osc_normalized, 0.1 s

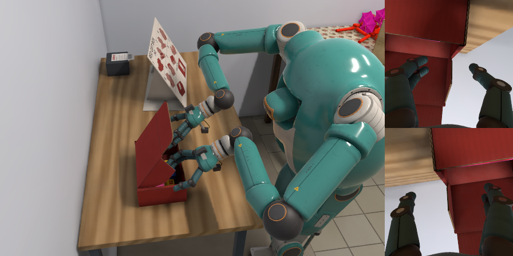R 513 -103 114, 86 1 -51, 3 100 9, 126, tips 0 -75 146, 12 74 147, -12 74 147. L 507 112 112, 86 3 -51, -8 99 -7, 80, tips 0 49 146, 12 -48 147, -12 -48 147. Base. Camera 560 887 915, -11 -78 -62, -99 14 0

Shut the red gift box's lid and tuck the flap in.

[-0.012, 0.002, 0.007, 0.000, 0.000, 0.000, -1.00, 0.000, 0.000, 0.000, 0.000, 0.000, 0.000, 0.000, 0.000, 0.000, -0.007, -0.005, 0.006, 0.000, 0.000, 0.000, -0.27, 0.000, 0.000, 0.000, 0.000, 0.000, 0.000, 0.000, 0.000, 0.000, 0.000, 0.000, 0.000]
